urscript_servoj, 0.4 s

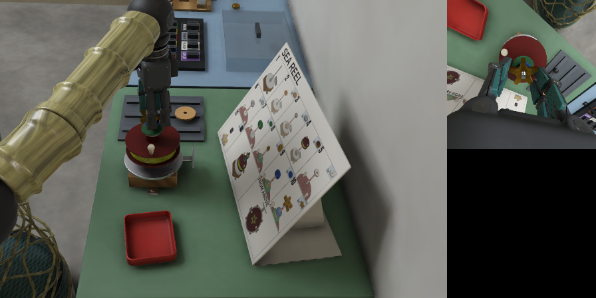R joints 115 22 93 104 -64 -97 -131, 599 82 177, 0 0 -100, -57 82 0, 49. Torso joints 416. Camera 926 -758 881, -15 73 -67, 97 25 6
servoj([2.0153, 0.3904, 1.6296, 1.8171, -1.1155, -1.6858, -2.2831])
rq_move(143)
set_torso([0.416])

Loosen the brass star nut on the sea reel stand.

servoj([2.0161, 0.3915, 1.6277, 1.8171, -1.1154, -1.6843, -2.2877])
rq_move(110)
